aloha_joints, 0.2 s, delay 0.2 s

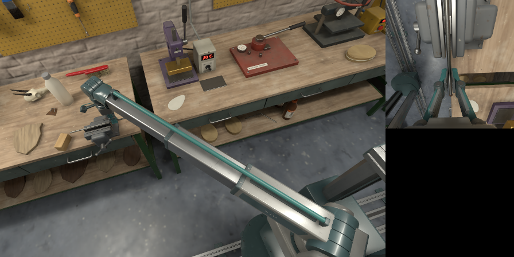R joints 50 98 261 261 0 -98 -49, 674 -749 145, 0 -1 -100, -2 -100 1, 6. Torso joints 549. Base. Camera 435 -33 991, -11 -53 -84, -95 30 -6
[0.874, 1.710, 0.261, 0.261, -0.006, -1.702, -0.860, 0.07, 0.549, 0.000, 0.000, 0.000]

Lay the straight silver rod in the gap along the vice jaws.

[0.868, 1.708, 0.264, 0.264, 0.002, -1.702, -0.853, 0.00, 0.549, 0.000, 0.000, 0.000]
